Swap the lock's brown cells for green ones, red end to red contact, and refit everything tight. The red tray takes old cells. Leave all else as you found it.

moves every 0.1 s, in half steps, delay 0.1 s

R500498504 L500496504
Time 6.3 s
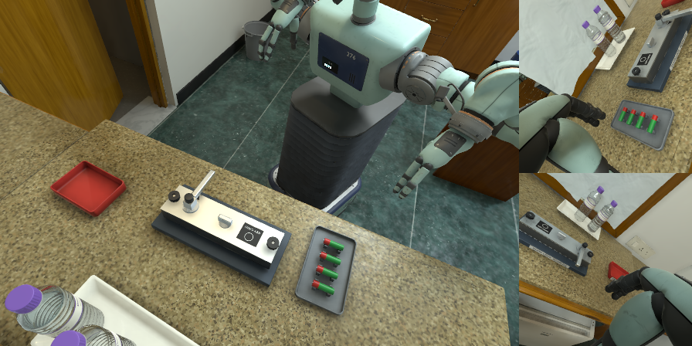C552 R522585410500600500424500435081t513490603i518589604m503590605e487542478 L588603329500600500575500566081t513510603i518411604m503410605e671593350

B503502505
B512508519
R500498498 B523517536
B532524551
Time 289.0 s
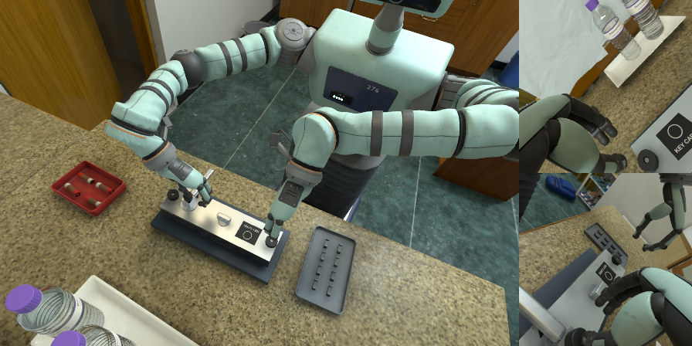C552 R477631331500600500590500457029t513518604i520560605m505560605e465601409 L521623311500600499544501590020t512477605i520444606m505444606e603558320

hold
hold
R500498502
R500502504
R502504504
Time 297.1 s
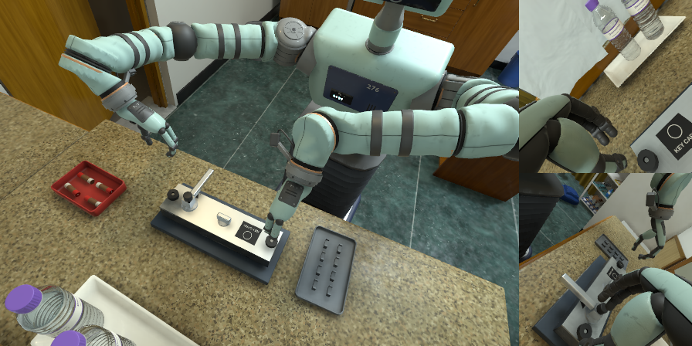C552 R456614353500600500590500457045t512511604i520568605m505568605e459591425 L521623311500600499544501590020t512477605i520444606m505444606e603558320

done
